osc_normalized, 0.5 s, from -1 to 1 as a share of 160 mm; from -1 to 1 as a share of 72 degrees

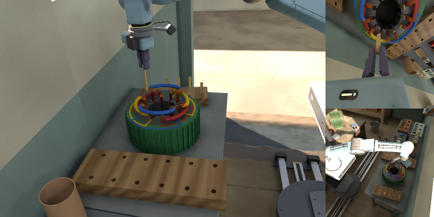R 718 182 249, 1 0 -100, -82 57 0, 10. Base. Camera 471 864 561, 24 -80 -55, -97 -24 -8

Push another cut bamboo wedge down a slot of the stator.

[-0.073, 0.190, -0.306, 0.003, -0.001, -0.112, 1.00, 0.000, 0.000, 0.000]
